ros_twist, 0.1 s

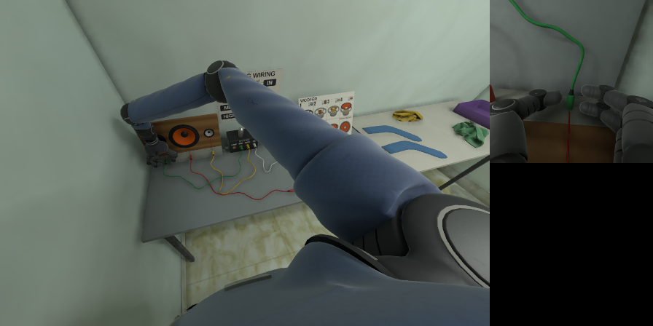R 919 115 48, 11 -2 -99, 13 99 0, 29, tips 0 -27 159, 15 24 160, -15 25 160. Base. Head -25 48. Camera 131 -35 771, 61 -28 -74, -42 -91 0

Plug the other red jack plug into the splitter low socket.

twist: {linear: {x: -0.085, y: -0.030, z: 0.078}, angular: {x: 0.00, y: 0.00, z: 0.00}}
gripper: {position: 0.029}
thumb: {thumb_x: 0.000, thumb_y: 0.000, thumb_z: 0.000}
index: {index_x: 0.000, index_y: 0.000, index_z: 0.000}
middle: {middle_x: 0.000, middle_y: 0.000, middle_z: 0.000}
cmd_vel: {linear: {x: 0.000, y: 0.000}, angular: {z: 0.00}}
head: {pan: 0.00, tilt: 0.00}
